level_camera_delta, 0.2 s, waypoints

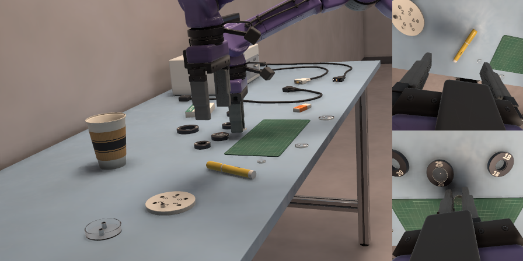R 67 355 1310, 0 100 0, 25 0 97, 19. L 9 235 1026, 0 100 0, 41 0 91, 94. Camera 380, -3 26 96, 99 10 0

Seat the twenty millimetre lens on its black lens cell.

R465480475503496515481 L500500500
